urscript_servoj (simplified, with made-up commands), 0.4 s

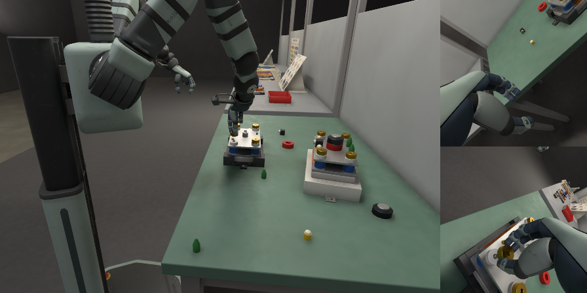R joints 146 6 2 123 -30 -11 -68, 412 -86 963, 0 0 -100, 26 96 0, 19, tips 12 23 104, 20 54 105, 5 55 106, -8 36 46. L joints 163 16 -55 127 -43 -14 -59, 374 389 1016, 0 -1 -100, -94 34 -1, 37, tips 12 -15 105, 20 -64 105, 5 -64 105, -8 -34 55. Torso joints 723. Base. Camera 53 -863 1248, 34 86 -37, 93 -37 1
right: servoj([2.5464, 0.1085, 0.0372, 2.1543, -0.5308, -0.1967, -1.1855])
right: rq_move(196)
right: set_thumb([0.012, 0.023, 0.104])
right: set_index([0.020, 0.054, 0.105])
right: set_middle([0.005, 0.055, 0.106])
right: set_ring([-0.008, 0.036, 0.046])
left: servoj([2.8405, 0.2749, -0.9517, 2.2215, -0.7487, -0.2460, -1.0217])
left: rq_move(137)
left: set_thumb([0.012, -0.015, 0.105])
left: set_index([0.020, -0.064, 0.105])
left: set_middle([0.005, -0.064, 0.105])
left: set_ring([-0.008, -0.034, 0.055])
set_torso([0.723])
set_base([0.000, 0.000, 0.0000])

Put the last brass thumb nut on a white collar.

right: servoj([2.5091, 0.1067, 0.0370, 2.1505, -0.5312, -0.1688, -1.2045])
right: rq_move(242)
right: set_thumb([0.012, 0.035, 0.101])
right: set_index([0.019, 0.050, 0.104])
right: set_middle([0.005, 0.049, 0.103])
right: set_ring([-0.008, 0.036, 0.047])
left: set_thumb([0.012, -0.014, 0.105])
left: set_ring([-0.008, -0.034, 0.054])
set_base([0.000, 0.000, -0.0003])
